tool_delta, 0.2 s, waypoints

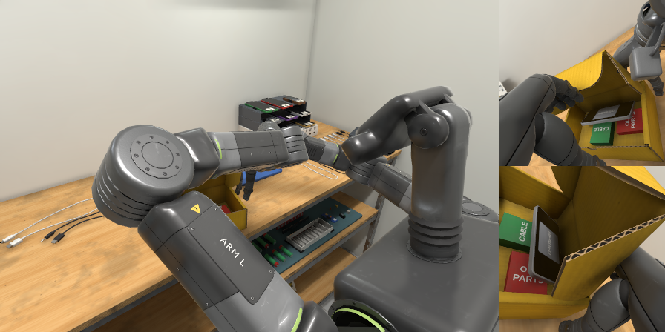R -70 504 791, -17 99 -2, -99 -17 -1, 76, tips 15 1 124, 20 92 125, 4 93 125, -12 93 122, -28 94 108. L -33 392 645, -24 95 21, 72 31 -61, 84, tips 15 4 125, 20 -94 126, 3 -96 125, -13 -97 122, -27 -96 107. Base. Camera 1384, 1 47 88, 100 -3 0

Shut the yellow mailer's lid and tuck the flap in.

R504499503500498499500t500500500i501500500m500500500r500500500l500500500 L502499500499501501504t500500500i502495500m502496500r500500500l500498499 B500500500
